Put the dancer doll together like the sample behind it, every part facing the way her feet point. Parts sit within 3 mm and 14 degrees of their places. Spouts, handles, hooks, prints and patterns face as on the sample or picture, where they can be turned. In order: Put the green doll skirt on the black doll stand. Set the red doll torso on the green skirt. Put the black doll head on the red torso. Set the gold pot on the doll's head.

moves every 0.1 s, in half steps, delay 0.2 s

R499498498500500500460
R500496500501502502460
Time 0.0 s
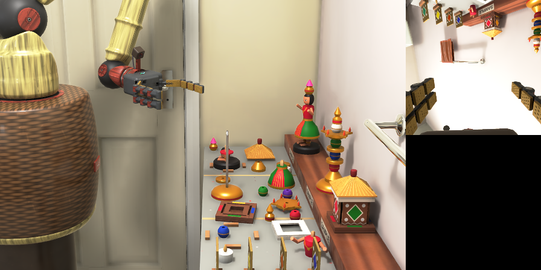C516 R489577587571508430570497571132e463472652

R505496502505504504460
R513500507512510510500
R524506512517516516500
R533512519524520519460
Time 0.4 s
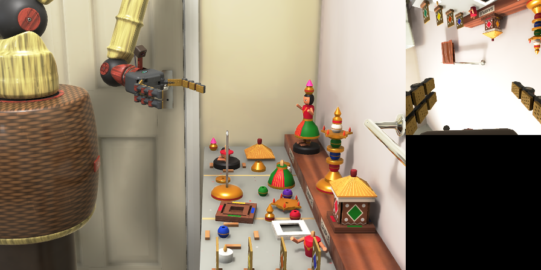C516 R490577587570510429571498570132e462470651

R540518524527522522460e467432452
R544520527529522521460
R545520528528520519460
R545520528530520518460
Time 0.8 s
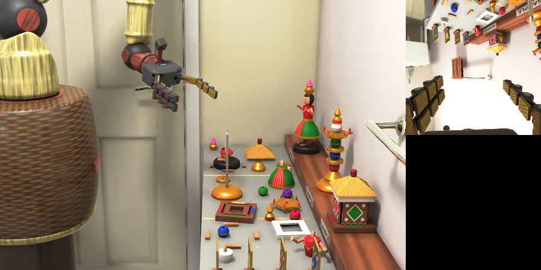C516 R498581592556531423581498558104e456456644

R545522528530522518460
R545522528531522515460
R544522527531520515460
R544522527532520513460
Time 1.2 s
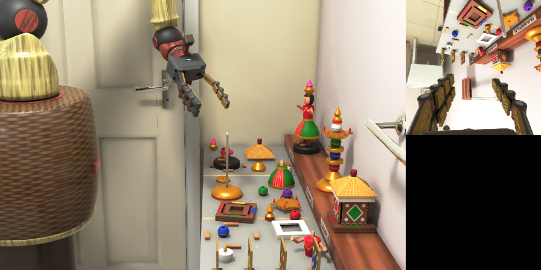C516 R507586598539552424589498545067e454449636

R545522528533520512500
R543522529532522510500
R543520529532522510500
R544520531534520509500
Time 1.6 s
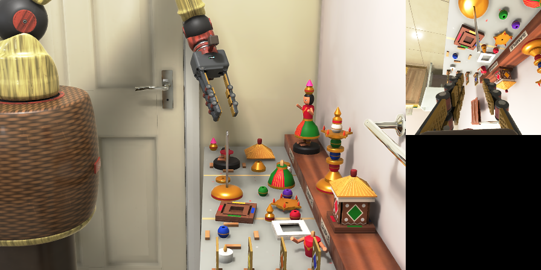C516 R517591604523571433595498530031e457448630

R546520530535520506500
R545522528534520504500
R545522528534520504500
R546522530535522502500
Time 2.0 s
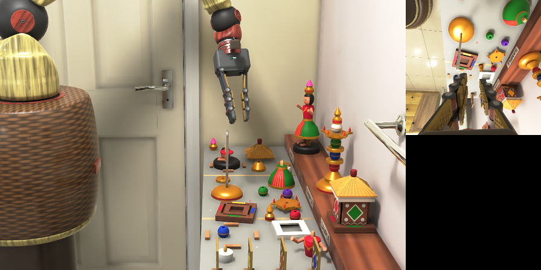C516 R527596611509586449599498514023e462450625

R546522530535522502500
R543524529534522500500
R545526528534520500500
R544526527535520497500
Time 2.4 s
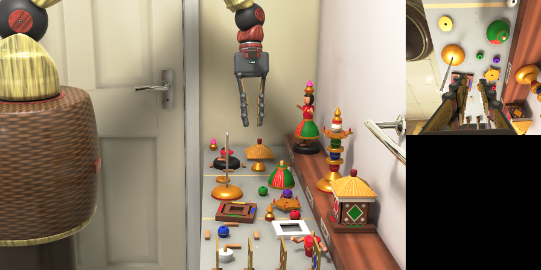C516 R537601617501595470600498499023e469454620

R542528528534522496500
R542530528534522496500
R539532527535522493500
R538534525535522493500
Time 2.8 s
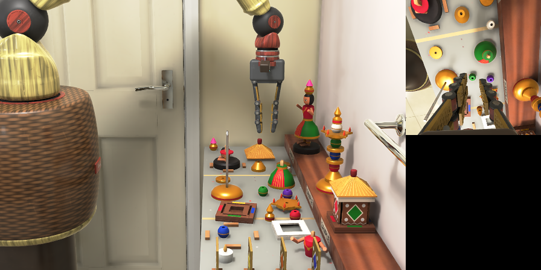C516 R547607623500600492599499483023e475459615

R535538522534522491500
R529540521534520491500
R519538515533520489500
R510530510527516490500
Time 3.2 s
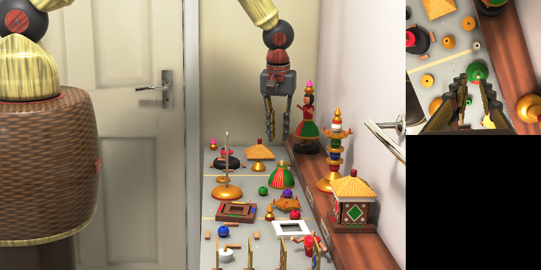C516 R555615629506599515595499468023e481466610

R501522502519512492500
R496510502511506494500
hold
hold
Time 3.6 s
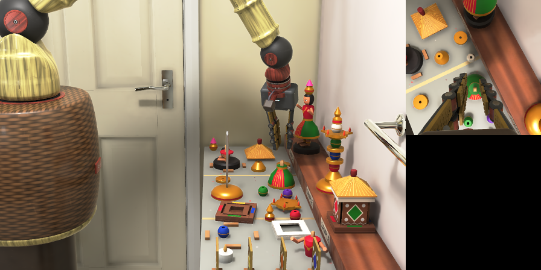C516 R558621630514594530591500458023e484471605

R496498497
hold
hold
hold
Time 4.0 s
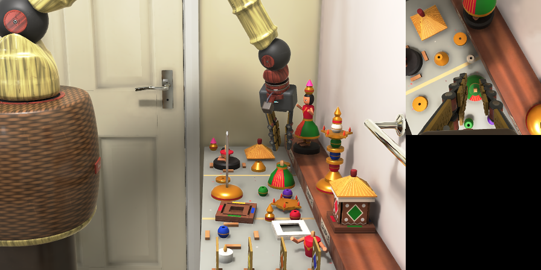C516 R558621631515594530591499458023e484471605

R495494498
hold
R496494497
hold
hold
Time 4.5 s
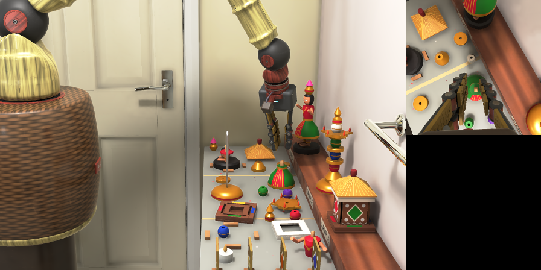C516 R558621630515594530591499458023e484471605

R499506494
R498518488498500501500
R497530486
R498532488498500501500
R498532492
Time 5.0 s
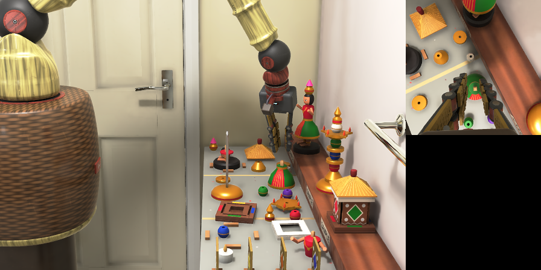C516 R558623629514594530591500458023e485472604

R497526495500500500486
R497516499
R496508497
R497502499
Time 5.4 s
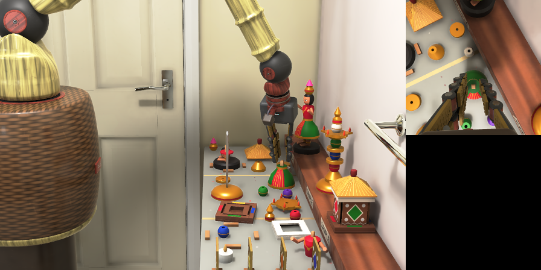C516 R558630628514595529591500458023e488477604

hold
hold
R497496499500500500497
hold
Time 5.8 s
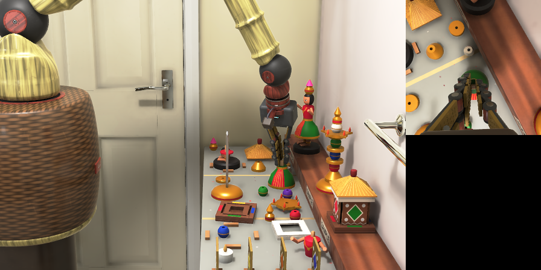C516 R558631628514595529591500458008e488478604

hold
hold
R498492496
R497484499
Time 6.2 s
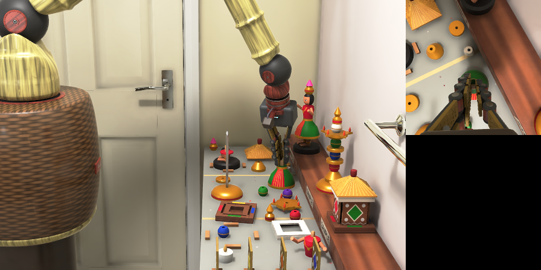C516 R558631628514595529591500458008e488478604

R496470500499504503500
R491462505498510505500
R485456510497520511500
R477456517494526514500
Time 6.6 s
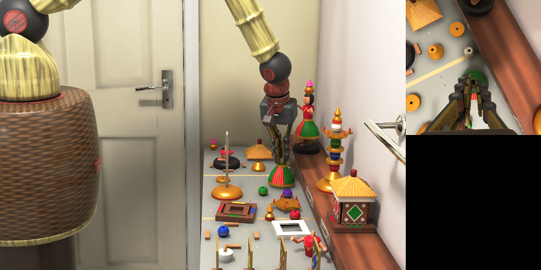C516 R558629628513595529590501457007e487476604

R472460524491530516500
R468464529491532516500
R466470530491534514500
R464474530490534512500
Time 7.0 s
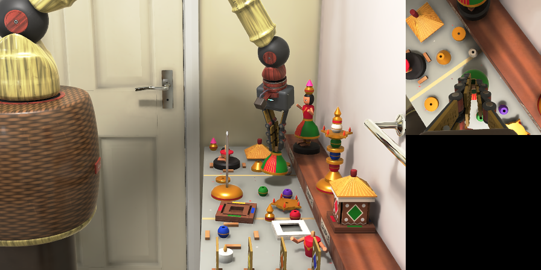C516 R554621631509597523581506442007e483470608

R463476533491532509500
R462478536490532507500
R462478534491532505500
R463480533492534502500
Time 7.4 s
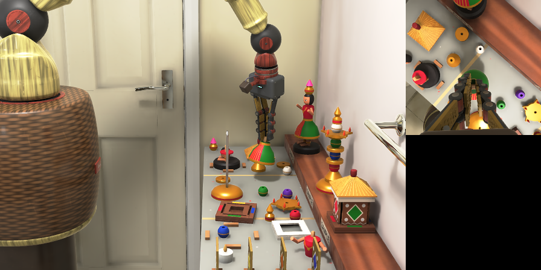C516 R547616638506599515565508425007e479464615

R463482533493534499500
R462482536493532499500
R462484536495532498500
R465484537495532496500
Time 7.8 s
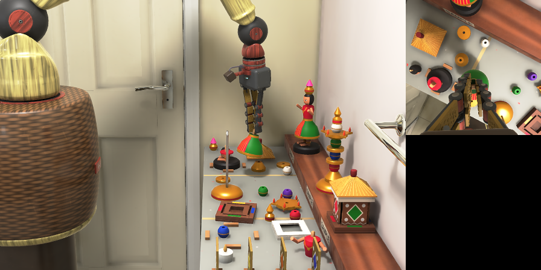C516 R540613646507599508546504411007e473460622

R462486536494532494500
R462484536495534491500
R462488536496534488500
R462490536498534488500
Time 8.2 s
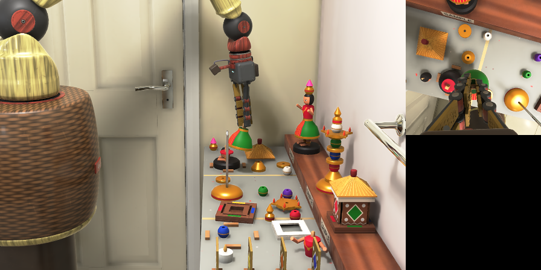C516 R533610654511599502525499403007e467456629

R462492536499534485500
R464494535500534484500e479494541
R469500530502532483500e483500541
R475506525504530482500
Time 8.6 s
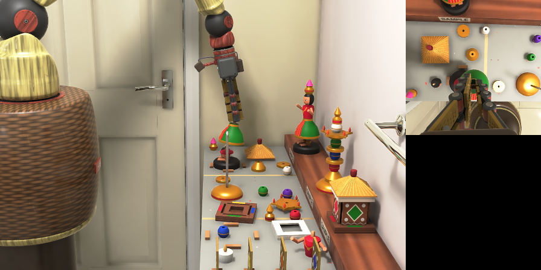C516 R526609661519598496501495400007e460453636

R482512514506524486500
R491508505503516489500
R497502499502508495500
hold
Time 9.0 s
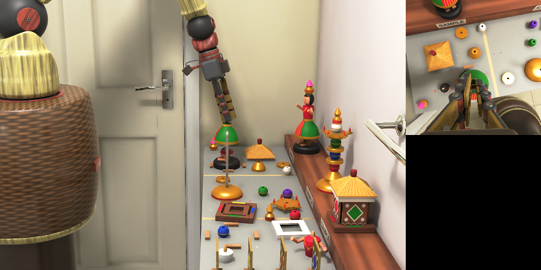C516 R520610667529595493481498402007e456453642

R499496498
hold
hold
R496498502502500499500
R497500504
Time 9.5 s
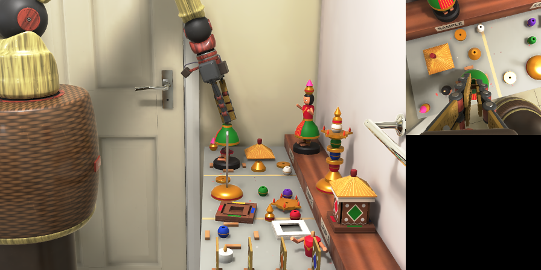C516 R520611667531595492478499403007e456454643

R497504506502498499500
R498508505
R497510504
R498508501
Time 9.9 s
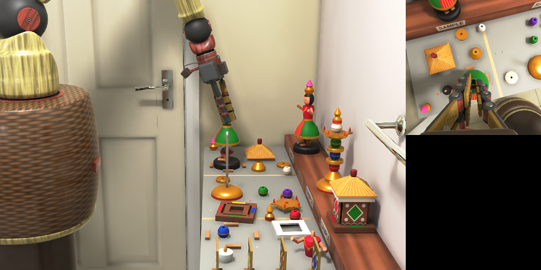C516 R520612668532595493478500402007e456454644

R496508497
R496510497
R498514496
R499516498
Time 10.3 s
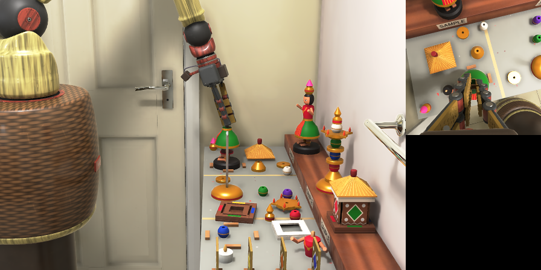C516 R520614669532595493478500402007e457456645

R498516496
R496512497
R496504497
hold
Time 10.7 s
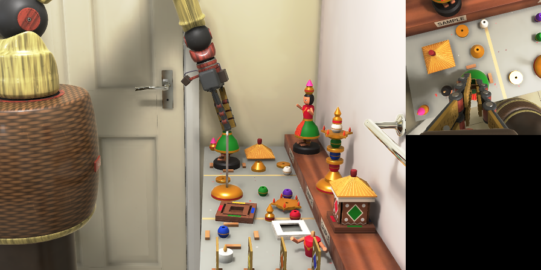C516 R520618669531595493478500402007e459459646

hold
R499498498500500500509
hold
hold
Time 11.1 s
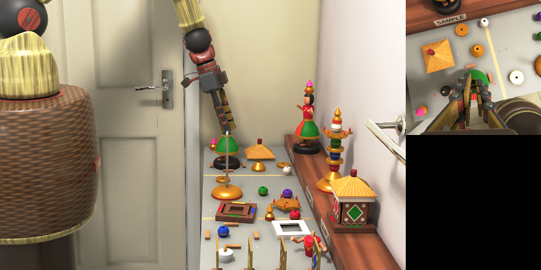C516 R520619669532595494478501402007e459459646

hold
R496496497
hold
R496490497502500499504
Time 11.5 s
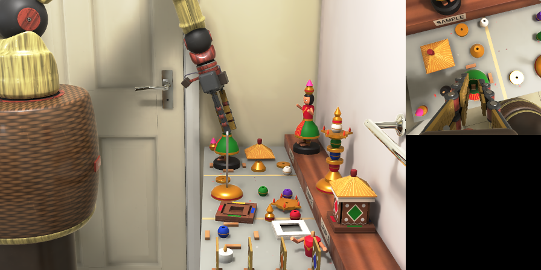C516 R520619669531595493478500402017e459460646

R499480498
R501468486500498500500
R507460462500496500500
R514464433499490498500
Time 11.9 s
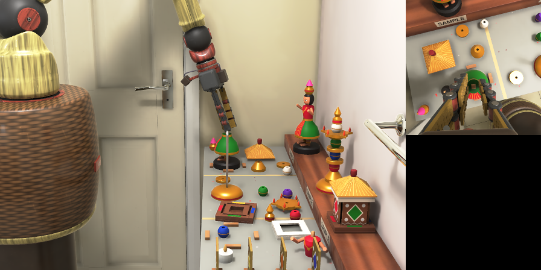C516 R520617669532595494479501402021e458458645

R523474411501484497500
R525486394499480498500
R529490389500480496500
R528496390500478496500
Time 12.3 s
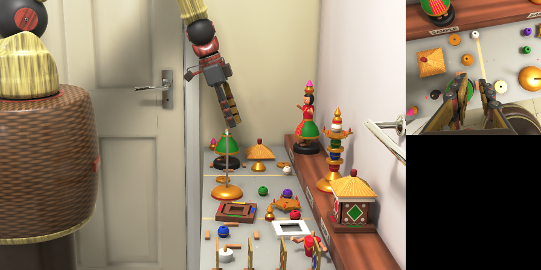C516 R524611655533594497487501401021e458453636

R527496393500478496500
R528496390498478496500
R528498390498478496500
R528500390500478496500
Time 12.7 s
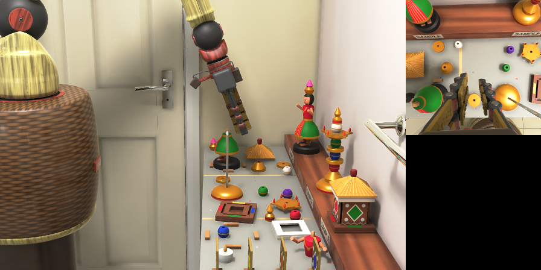C516 R530610633535594503503502400021e459452620

R528502390500478496500
R528500390500478496500
R526502391500478496500
R527502393500478496500
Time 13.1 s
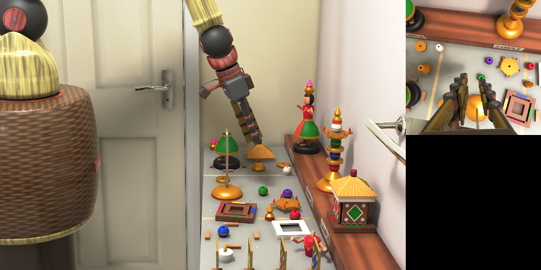C516 R536611610537593509519502402021e460454603

R529502392500476496500
R529502392500478496500
R528504390500478496500
R526504391500478496500
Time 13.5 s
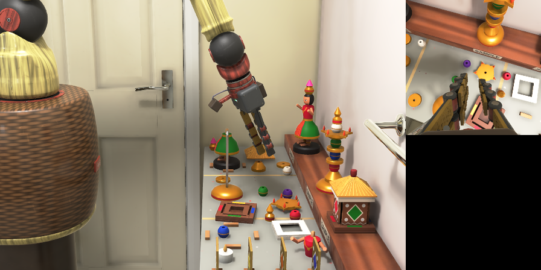C516 R542612589537592516535502406021e465457588

R526506391500478496500
R527508393501478497500
R528508395501478497500
R528510395501478497500
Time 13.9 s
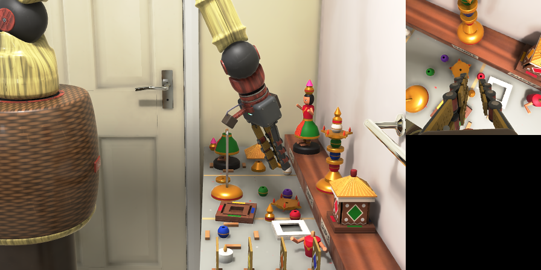C516 R548614566536590523550502413021e469461571

R526514396500478496500
R526518396500478496500
R525524398501478497500
R524530408501478497500
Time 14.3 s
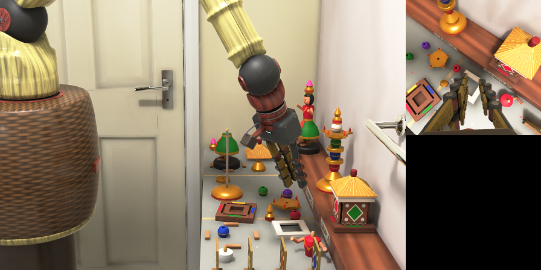C516 R554617544534589530563502423021e472471556

R519538422501480497500
R512536446500484496500
R506530472501488497500
R501518493501494497500
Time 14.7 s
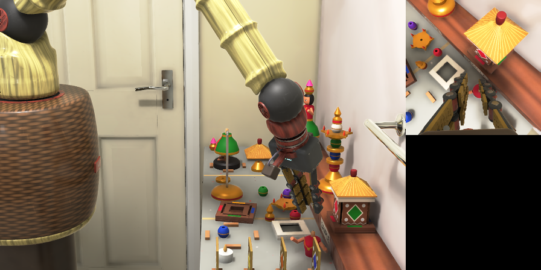C516 R558624526529588536575502433021e475486543

R499506503499498498500
R499498503
hold
hold
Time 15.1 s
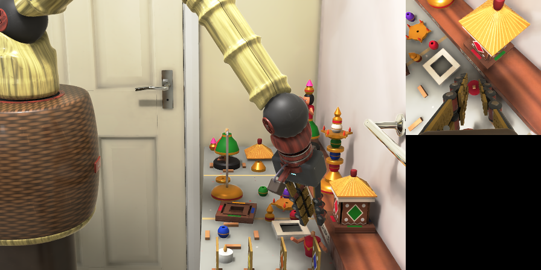C516 R559628524529588538577502437021e476493539

hold
hold
R500494504
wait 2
R497496504
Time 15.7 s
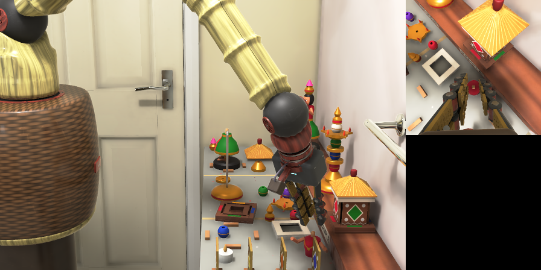C516 R559628524529588538577502437021e476493540

hold
R499498503
R498508501
R496518502
R496526502
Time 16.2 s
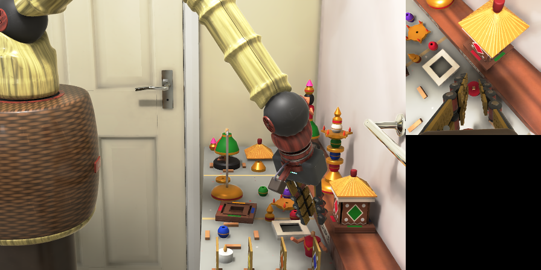C516 R559628524529588538577502437021e476493540

R498526501499498498487
R496520502
R496510502
R499502503
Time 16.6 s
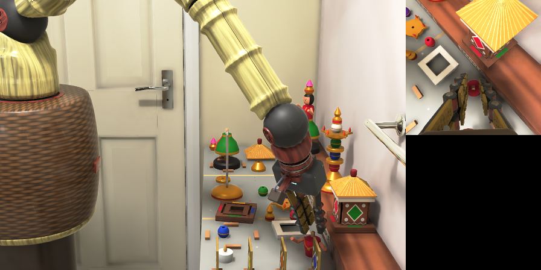C516 R559634524529588538578501437021e477497539

hold
hold
hold
hold
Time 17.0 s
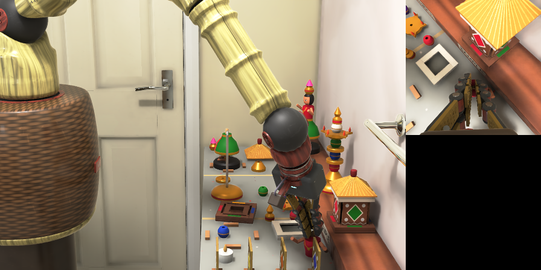C516 R559636524529588538578501437007e478498539

hold
R496484502500504500500
R496472505500508500500
R492452523500512500500
R486444546500516500500
R480440574498518501500
